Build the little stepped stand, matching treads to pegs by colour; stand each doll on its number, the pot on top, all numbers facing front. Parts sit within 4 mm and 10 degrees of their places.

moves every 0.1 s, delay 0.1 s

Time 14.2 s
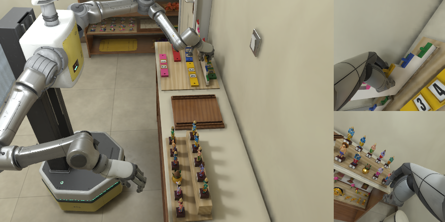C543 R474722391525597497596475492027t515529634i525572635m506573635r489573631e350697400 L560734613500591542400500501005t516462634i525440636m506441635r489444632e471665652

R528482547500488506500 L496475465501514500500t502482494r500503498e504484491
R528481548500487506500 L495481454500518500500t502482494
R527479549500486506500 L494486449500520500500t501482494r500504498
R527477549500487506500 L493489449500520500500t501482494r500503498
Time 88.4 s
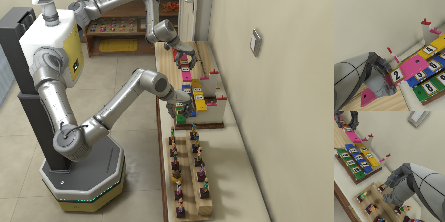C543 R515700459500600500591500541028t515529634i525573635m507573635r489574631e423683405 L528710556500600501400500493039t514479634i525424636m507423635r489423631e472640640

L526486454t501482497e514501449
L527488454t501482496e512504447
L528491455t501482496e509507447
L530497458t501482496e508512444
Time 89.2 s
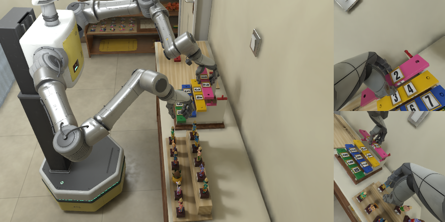C543 R515700458500600500591500541028t515529634i525573635m507573635r489574631e423683405 L551708521499600501400499493039t514479634i525424636m507423635r489423631e480645599

L504508503t501482496
L500501503500500499500t501482496
Lt501482496
Lt501482496
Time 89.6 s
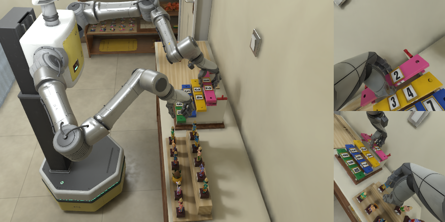C543 R514700459500600500591500541028t515529634i525573635m507573635r489574631e423683405 L553712521500600501400500493039t514479634i525424636m507423635r489423631e480648596

Lt501482496
Lt500482497
Lt500482497
L499498503t500482497
Lt500482496i499510498
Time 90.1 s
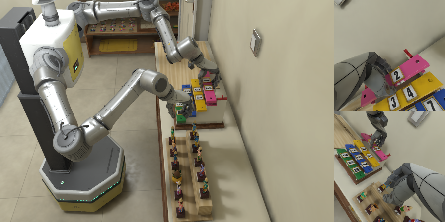C543 R515700459500600500591500541028t515529634i525573635m507573635r489574631e423683405 L553712521500600501400500493039t514479634i525424636m507423635r489423631e480648597

L498499503t500482496
Lt500482496
Lt500483497r500503499
Lt500483497
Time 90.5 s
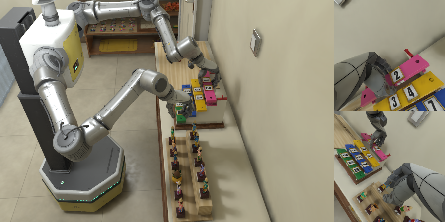C543 R515700459500600500591500541028t515529634i525573635m507573635r489574631e423683405 L553712522500600501400501493039t514479634i526424636m507423635r489423631e480648597

L500500500500500501500t500483497
L503503500500499502500t500482496r500502500
L504506501t500482496
L502509502t500482496
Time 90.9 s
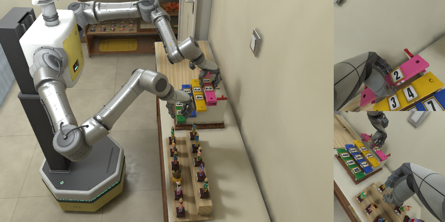C543 R515700459500600500591500541028t515529634i525573635m507573635r489574631e423683405 L554713522498600501400499492039t514479634i526424636m507423635r489423631e480649596

L500510502t500483497r500503499
L498510501t500483497
L498507501t500483497
L498504501t500482497
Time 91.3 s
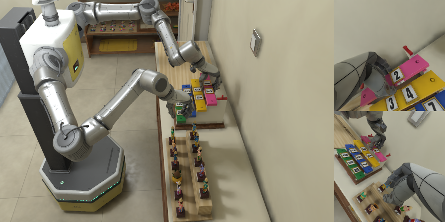C543 R515700459500600500591500541028t515529634i525573635m507573635r489574631e423683405 L554717522498600501400499492039t514479634i526424636m507423635r489423631e480652595

Lt500482496r500502500
Lt500482496
Lt500482496
Lt500490498i499506499m500502499r500501500
L499500501t500499500i500501500m500501500r500500499
L499499501500500501500t500501500i500499500m500499500r500499500
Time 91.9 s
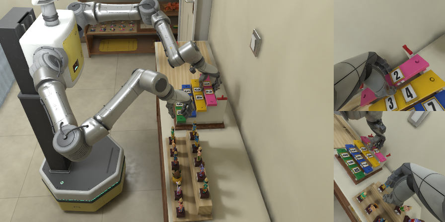C543 R514700459500600500591500541028t515529634i525573635m507573635r489574631e423683405 L554718522499600501400499492040t514479634i525424636m507423635r489423631e480653595

hold
Lt500501500i500499500m500498500r500498500
Li500499500
Lt499504500i500495500m500496500r500495500
Lt499505500i500491500m500493500r500493500
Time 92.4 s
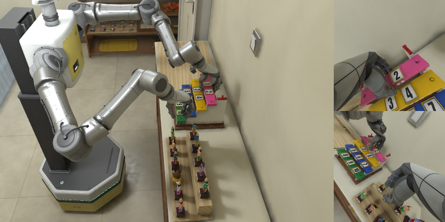C543 R515700459500600500591500541028t515529634i525573635m507573635r489574631e423683405 L554718522498600501400498492044t513482634i526422636m507421635r489421631e480653595

L498494502t499503499e499496497
L498482503r500496500e498489499
L495470510t500499500i499499500e498482508
L490463523
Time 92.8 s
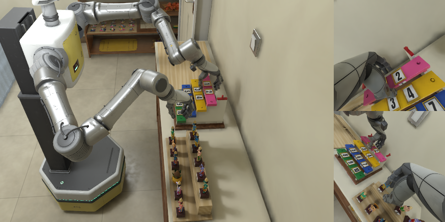C543 R515700459500600500591500541028t515529634i525573635m507573635r489574631e423684405 L554713522498600501400498492055t513485634i526413636m507414635r489414631e480650595

L484466538
L480473548
L478483553e492483552
L478490555e489487553
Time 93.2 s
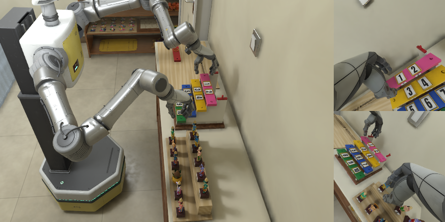C543 R515700459500600500591500541028t515529634i525573635m507573635r489574631e423683405 L548701538499600501400499492054t513485634i525413636m507414635r489413631e479641612

L478494555e486491553
L478497555e484496552
L478500556e481498551
L479504557500500500500e479500549
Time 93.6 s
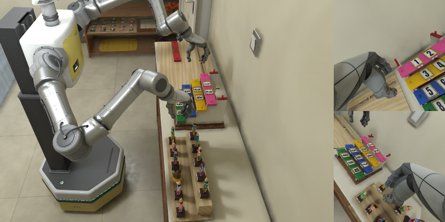C543 R515700459500600501591500541028t515529634i525573635m507573635r489574631e422683405 L540699560499600501400499492054t513485634i525413636m507414635r489413631e473636635

L481507557
L483511557
L485516556
L488521554e474511540
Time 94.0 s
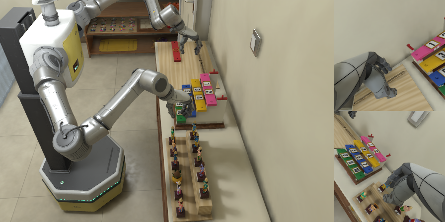C543 R514700459500600500591500541028t515529634i525573635m507573635r489574631e422683405 L533703583500600501400500492054t513485634i525413636m507414635r489413631e463637656

L490524553500500500500e474512536
L491526552e474513533
L490526552e473514531
L490525553500500500500e472511528
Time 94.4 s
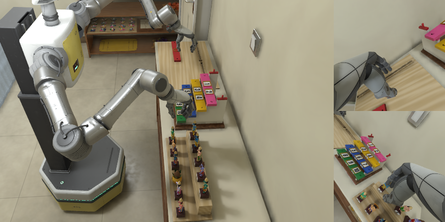C543 R515700459500600500591500541028t515529634i525573635m507573635r489574631e422683405 L529713605500600501400500493054t513485634i525413636m507414635r489413631e452641672

L490523553
L490522553
L490521553
L489521554
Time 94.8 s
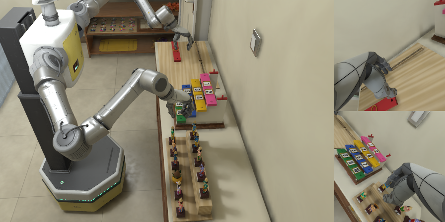C543 R515700459500600500591500541028t515529634i525573635m507573635r489574631e423684405 L526723627500600500400500493054t513485634i525413636m507414635r489413631e440646684

L489520554
L489520554e474502514
L489521553e476501512
L490522552e480505510
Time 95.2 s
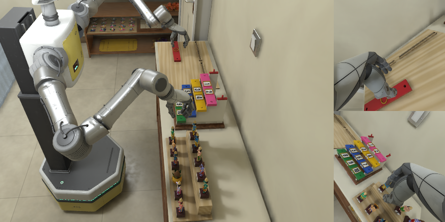C543 R515700459500600500591500541028t515529634i525573635m507573635r489574631e423684405 L522732649500600500400500493054t513485634i525413636m507414635r489413631e427648691

L491524546e486506507
L492526537
L495522524500500499500
L497514511
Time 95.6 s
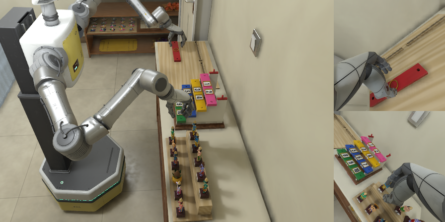C543 R515700459500600500591500541028t515529634i525573635m507573635r489574631e423684405 L519742667500600500400500493054t513485634i525413636m507414635r489413631e421650695

L499505502
L499500499500500500500
hold
hold
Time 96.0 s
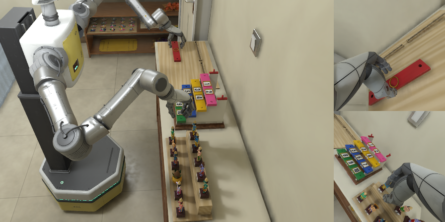C543 R515700459500600500591500541028t515529634i525573635m507573635r489574631e423684405 L519745668500600500400500493054t513485634i525413636m507414635r489413631e420652695

hold
hold
L499499499
L499499497
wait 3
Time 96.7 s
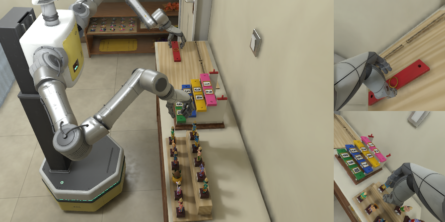C543 R515700459500600500591500541028t515529634i525573635m507573635r489574631e423684405 L519745668500600500400500493054t513485634i525413636m507414635r489413631e420652695

L500506499
L500513498
L500519498
L500519499t500498500i500502500m500501500r500502500
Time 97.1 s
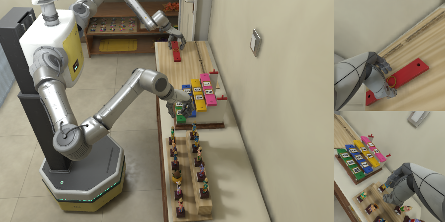C543 R515700459500600500591500541028t515529634i525573635m507573635r489574631e423684405 L519748667500600500400500493054t513485634i525413636m507414635r489413631e421653695

L499513499t501495500i500505499m500505500r500505500
L498505499i500505499
Lt501495500i500505500m500505500r500505500
L499500499500501500500t501496500i500504500m500505500r500505500
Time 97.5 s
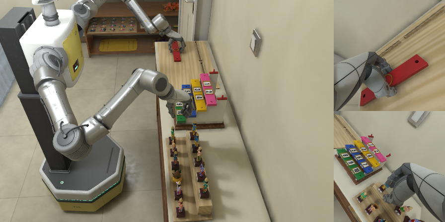C543 R515700459500600500591500541028t515529634i525573635m507573635r489574631e423684405 L519753667500600500400500493046t513481634i525418635m507419635r489418631e423657695

Lt501496500i500504500m500505500r500505500
Lt501496500i500505500m500505500r500505500
Lt500500499m500499500r500505500
Lt500498500i500499500m500501500r499500500
Lt501491498i500502499m500502499r500501500
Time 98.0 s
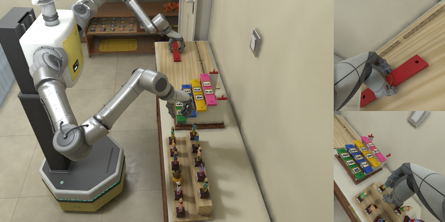C543 R515700459500600500591500541028t515529634i525573635m507573635r489574631e423684405 L519753667500600500400500494041t513481634i525423635m507423635r489423631e423657695

Lt501484498i500505499m500504499
Lt502482497i499508499m500504499r500502499
Lt501483497m500505499r500503499
L499500500t501484497i499509498m500506499
L499498500t501484497
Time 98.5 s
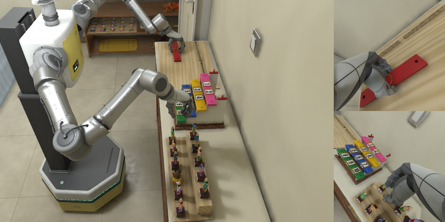C543 R515700459500600500591500541028t515529634i525573635m507573635r489574631e423684405 L519753667500600500400500494039t514478634i524423635m507423635r488423631e423657695

L499490500t501484497
L499480496t501483497
L500471483t501483497
L500469468t501483497
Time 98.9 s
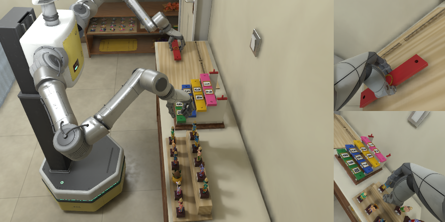C543 R515700459500600500591500541028t515529634i525573635m507573635r489574631e423684405 L519748666500600500400500494039t514479634i524423635m507423635r489423631e422655695

L502471456t501483497e513490493
L503474450t501483497e520492490
L503477448t501483497
L503478447t501483497
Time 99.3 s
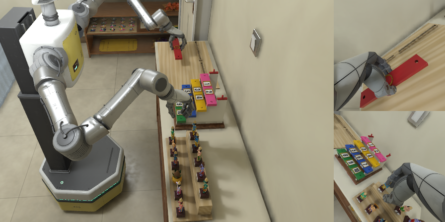C543 R515700459500600500591500541028t515529634i525573635m507573635r489574631e423684405 L520737648500600500400500493039t514479634i524423635m507423635r489423631e425651693

L503479447t501483497
L505479447500500500500t501483497e531498482
L506480447t501483497e534496478
L508479447t501483497e535495475
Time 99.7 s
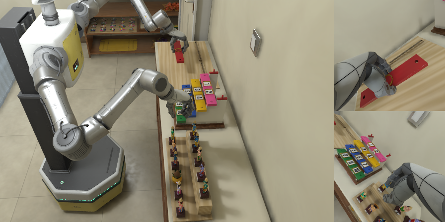C543 R515700459500600500591500541028t515529634i525573635m507573635r489574631e423683405 L522729626500600500400500493039t514479634i524423635m507423635r489423631e435650687

L509479448t501483497e536495471
L510479449t501483497e534494471
L510479449t500483497e534494468
L511480448t500483497e534495465
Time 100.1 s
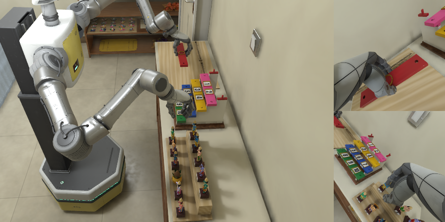C543 R515700459500600500591500541028t515529634i525573635m507573635r489574631e423684405 L526721605500600500400500493039t514479634i524423635m507423635r489423631e449647677

L512480448t500483497e533492461
L513480449t500483497i500508499
L513480450t500483496
L514481450t500483496
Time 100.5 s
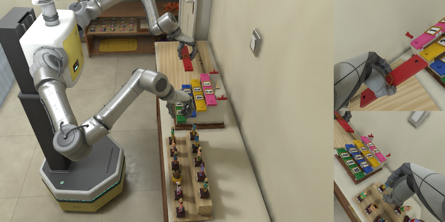C543 R515700459500600500591500541028t515529634i525573635m507573635r489574631e423684405 L531713583500600500400500493039t514479634i525423635m507423635r489423631e462644661

L516481450500500499500t500483497i499508498m499505498
L517482451t500484497e523494451
L519481451t500484497e520492449
L520482452t500483497e517494449
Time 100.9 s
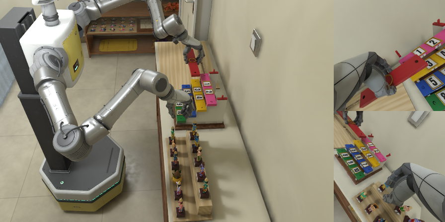C543 R515700459500600500591500541028t515529634i525573635m507573635r489574631e423683405 L538706562500600501400500493039t514479634i525423635m506423635r489423631e472641643

L522484453t500483497
L525485454t500483497
L527487455t500483497
L529488455500500499500t500483497
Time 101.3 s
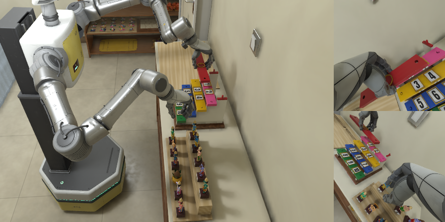C543 R515700459500600500591500541028t515529634i525573635m507573635r489574631e422683405 L548700542499600501400499493039t514479634i525423635m506423635r489423631e477640622

L531493458t500483497
L531498462t500483497e501513436
L526508475t500483497
L519515488t500483497
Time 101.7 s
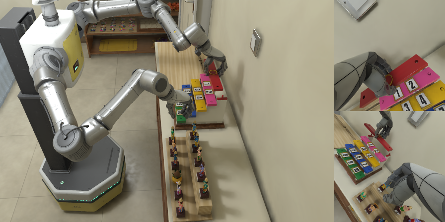C543 R515700459500600500591500541028t515529634i525573635m507573635r489574631e423683405 L560698524499600501400499493039t514479634i525423635m506423635r489423631e479643597

L511514499t500483497
L505507503t500483497
Lt499483497
Lt499483497
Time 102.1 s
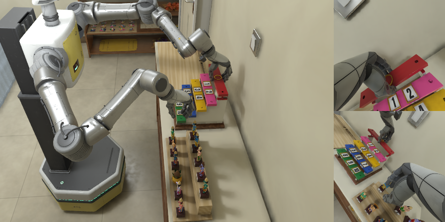C543 R515700459500600500591500541028t515529634i525573635m507573635r489574631e423683405 L565703522500600501400500493039t514479634i525423635m506423635r489423631e479648589

Lt499483497m500505499
Lt499483497
L499499502t499483496
Lt499483496
L499499502500500499500t499483496
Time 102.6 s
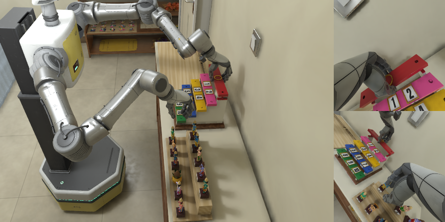C543 R515700459500600500591500541028t515529634i525573635m507573635r489574631e423683405 L565703522500600501400500493039t514479634i525423635m506423635r489423631e479648589

L500501501499501498500t499484496
L501504501499502497500t499484496
L501508502t499484497
L500511502t499484497
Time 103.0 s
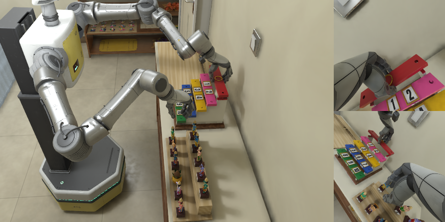C543 R515700459500600500591500541028t515529634i525573635m507573635r489574631e423683405 L565705522503600500400503495039t514479634i525423635m506423635r489423631e479649590

L499512501t499483497
L498509501t499483497
Lt499483497
L498500502t499484497
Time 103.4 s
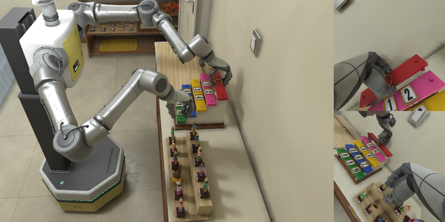C543 R515700459500600500591500541028t515529634i525573635m507573635r489574631e423683405 L566709522503600500400503495039t514479634i525423635m506423635r489423631e480652590

Lt498484497
Lt498484497
R498499495500501500500 Lt499492499i500504499m500503499r500501500
R498499484500503500500 L499499501t500499500i500500501m500501500r500500501
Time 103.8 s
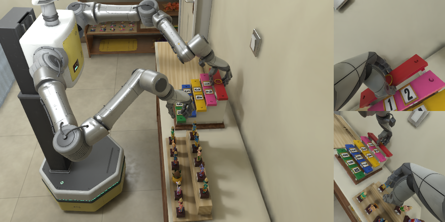C543 R514700459500600500591500541028t515529634i525573635m507573635r489574631e423683405 L566709522503600500400503495039t514479634i525423635m506423635r489423631e480652590

R497502470500505500500 Lt500501500i500499500m500499500r500499500
R496508456499508500500 Lm500499500
R492513448499510500500 Lt500501500i500499500m500499500r500499499
R488514447500511500500 Li500499500m500498500r500498500
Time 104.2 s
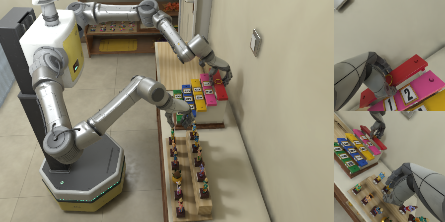C543 R513703444500600500595500532028t515529634i525573635m507573635r489574631e416682401 L566709522503600500400503495042t513481634i525422635m506422636r489422631e480652590

R483514449500511500500 Lt499504500i500495500m500495500r500495500
R478515451499511500500 Lt499505500i500493500m500493500r500492500
R481517452499511500500 L497493503t500501500i500497500m500497500r500496500
R493520452499510500500 L496483504t500501500i500498500m500498500r500497500
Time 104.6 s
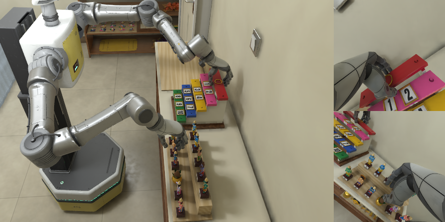C543 R506709423500600500598500517028t515529634i525573635m507573635r489574631e400680396 L566709522503600500400503495052t513485634i525416636m506416636r488416631e480652590

R508523453499508500500 L491476512499502499500t501494500i500505500m500505500r500505500
R521524456499505500500 L481474525500505498500t501494500i500505500m500506500e500477541
R525523464499503500500 L470479535500508497500t501491500i500505500r500508500e497475559
R520521474499502500500 L460487538500510496500t501496500i500506500m500506500
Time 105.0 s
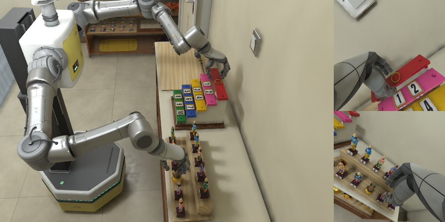C543 R510719403500600501600500507028t515529634i525573635m507573635r489573631e397682396 L561700528506600500400506499043t514479634i525420636m506420636r489419631e480646600

R512517485 L453501535500511496500t501496500i500506500m500506500r500505500
R505509494499501499500 L450512529500512496500t501497500i500505500r500504500
R501504499 L450521526499512497500t501496500
L452526527499511497500t500499500i500502500e489514546
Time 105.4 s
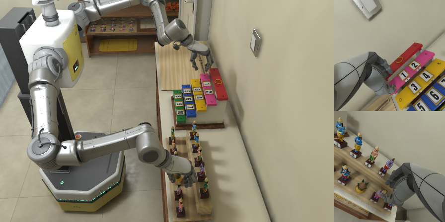C543 R515725397500600500600500505028t515529634i525573635m507573635r489573631e402687398 L543701541513599498402514515031t515474634i525427636m506427636r489426631e477642627

R500499502 L455528530499509498500t500494499i500505499m500502499e487515544
L458528533500508498500t500499500i500501500m500501500e485518543
L461528536500507499500t500499500i500499500e482519543
L464528538499506499500m500499500e479520542
